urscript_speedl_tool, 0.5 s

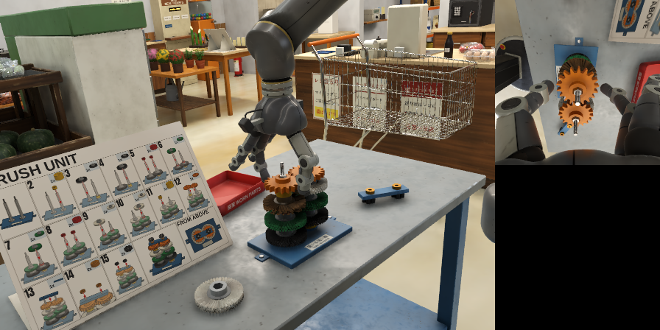R 44 349 833, 0 100 0, -66 0 75, 87, tips 0 -56 176, 30 122 159, 0 54 178, -30 124 157. Base. Camera 1306, -3 35 94, 100 9 0

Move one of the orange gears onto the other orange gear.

speedl(in_tool([0.000, 0.000, -0.001, 0.00, 0.00, 0.00]), a=5)
rq_move(149)
set_thumb([0.000, 0.025, 0.000])
set_index([0.000, -0.002, 0.002])
set_middle([0.000, -0.025, 0.000])
set_ring([0.000, 0.000, 0.000])
set_base([0.000, 0.000, 0.000])
